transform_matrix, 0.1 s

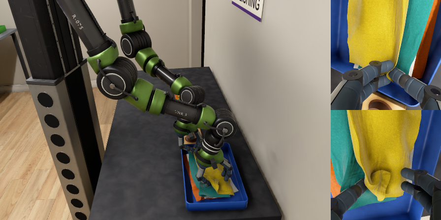R 518 -171 43, 23 14 -96, 86 43 27, 45, tips 0 -32 146, 12 31 146, -12 30 146. L 426 -17 44, 34 6 -94, -87 -36 -34, 0, tips 0 12 142, 12 3 145, -12 1 143. Base. Camera 525 -880 737, -21 84 -50, 98 22 -5
right matrix: -0.449 0.863 0.231 0.518 0.893 0.426 0.142 -0.171 0.024 0.270 -0.962 0.043; gripper: 0.045; thumb: 0.000 -0.032 0.146; index: 0.012 0.031 0.146; middle: -0.012 0.030 0.146
left matrix: 0.355 -0.870 0.343 0.426 -0.932 -0.356 0.065 -0.017 0.066 -0.343 -0.937 0.044; gripper: 0.000; thumb: 0.000 0.012 0.142; index: 0.012 0.003 0.145; middle: -0.012 0.001 0.143
base: 0.000 0.000 0.000

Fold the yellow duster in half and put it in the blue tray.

right matrix: -0.431 0.888 0.161 0.516 0.902 0.421 0.092 -0.172 0.014 0.185 -0.983 0.046; thumb: 0.000 -0.031 0.145; index: 0.012 0.032 0.147
left thumb: 0.000 -0.008 0.131; index: 0.012 0.020 0.133; middle: -0.012 0.015 0.135
